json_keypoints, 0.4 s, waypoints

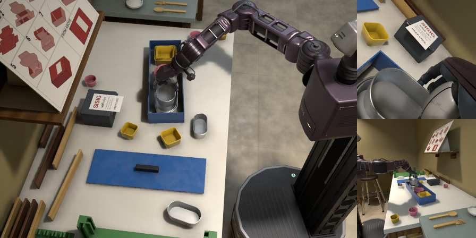R 546 -274 100, 0 0 -100, 99 -12 0, 45, tips 12 0 105, 12 77 105, 5 38 53, -8 35 47, -18 35 43. Base. Camera 636 701 1196, -9 -60 -79, -99 14 0
{"arm": {"points": [546.5, -274.0, 220.2, 514.1, -270.3, 100.3, 578.5, -277.9, 100.2], "thumb": [12.3, -0.1, 104.7], "index": [12.3, 76.6, 105.4], "middle": [5.1, 37.9, 52.6], "ring": [-8.5, 35.0, 47.3], "little": [-18.3, 34.7, 43.3]}, "base": [0.0, 0.0, 0.000]}

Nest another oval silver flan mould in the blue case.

{"arm": {"points": [545.1, -275.5, 188.5, 520.2, -272.6, 68.6, 569.6, -278.5, 68.5], "thumb": [12.8, 21.2, 104.5], "index": [13.7, 56.8, 105.4], "middle": [5.1, 38.0, 52.5], "ring": [-8.5, 35.1, 47.0], "little": [-17.7, 34.0, 44.0]}, "base": [-0.1, 0.0, 0.000]}
